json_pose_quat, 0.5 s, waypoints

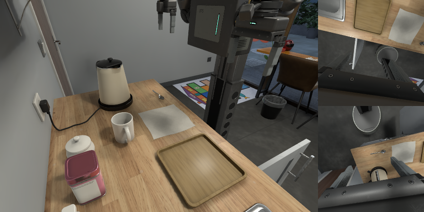R 386 -13 343, 0 0 -100, 0 100 0, 110. L 392 484 307, 0 0 -100, 0 -100 0, 110. Camera 821 780 463, -37 -75 -54, -89 45 -1
{"right": {"position": [0.386, -0.013, 0.343], "rotation": [0.000, 0.000, 1.000, 0.000], "gripper": 0.110}, "left": {"position": [0.392, 0.484, 0.307], "rotation": [0.000, 1.000, 0.000, 0.000], "gripper": 0.110}}

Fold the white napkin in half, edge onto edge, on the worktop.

{"right": {"position": [0.386, -0.013, 0.227]}, "left": {"position": [0.392, 0.483, 0.191]}}
